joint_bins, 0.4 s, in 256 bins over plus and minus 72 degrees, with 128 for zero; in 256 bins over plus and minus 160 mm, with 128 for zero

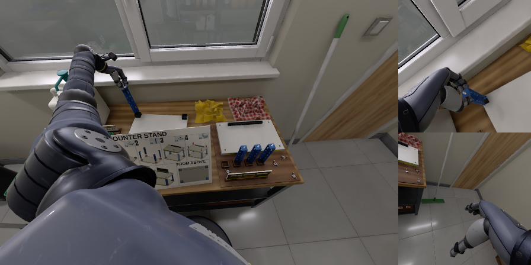R joints -21 44 52 126 64 -93 -3, 349 -485 317, 0 0 -100, 100 0 0, 96, tips 15 -12 123, 21 106 124, 4 106 125, -13 107 122, -28 104 102. L joints 29 65 15 34 59 -72 -20, 405 783 230, -5 -24 -97, -83 -53 18, 19, tips 16 -31 124, 21 -64 125, 4 -64 125, -12 -58 122, -28 -60 109. Torso joints 798. Base. Head 37 54. Camera 109 44 740, 47 35 -81, 60 -80 0

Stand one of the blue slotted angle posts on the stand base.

128 128 128 128 128 128 128 255 128 128 128 128 128 128 128 128 128 128 128 128 128 128 128 138 127 123 116 125 134 120 10 127 129 129 128 128 128 128 129 128 128 128 128 128 128 128 128 128 128 128 128 128
